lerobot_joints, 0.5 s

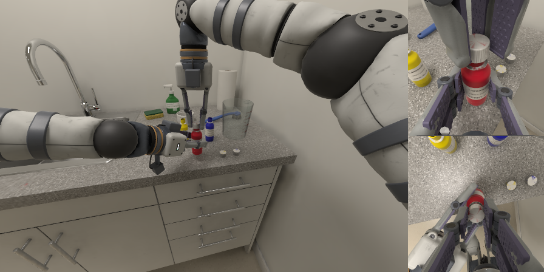R joints 138 6 74 49 -58 -103 -124, 480 -71 140, 0 0 -100, -24 -97 0, 22. L joints 131 28 67 113 -136 -25 73, 481 -72 69, 55 -70 -45, -79 -62 0, 31. Torso joints 416. Camera 124 -19 297, 85 -18 -50, -21 -98 0
{"right_j1.pos": 138.4, "right_j2.pos": 6.4, "right_j3.pos": 74.2, "right_j4.pos": 49.2, "right_j5.pos": -57.5, "right_j6.pos": -103.3, "right_j7.pos": -124.0, "right_grip.pos": 18, "left_j1.pos": 130.8, "left_j2.pos": 28.4, "left_j3.pos": 66.7, "left_j4.pos": 112.8, "left_j5.pos": -135.6, "left_j6.pos": -24.9, "left_j7.pos": 73.0, "left_grip.pos": 26, "t1.pos": 415.7}

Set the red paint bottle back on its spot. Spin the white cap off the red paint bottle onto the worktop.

{"right_j1.pos": 137.3, "right_j2.pos": 6.3, "right_j3.pos": 77.5, "right_j4.pos": 48.3, "right_j5.pos": -60.4, "right_j6.pos": -105.2, "right_j7.pos": -148.4, "right_grip.pos": 11, "left_j1.pos": 130.8, "left_j2.pos": 28.5, "left_j3.pos": 66.8, "left_j4.pos": 112.8, "left_j5.pos": -135.7, "left_j6.pos": -24.9, "left_j7.pos": 73.0, "left_grip.pos": 18, "t1.pos": 415.1}
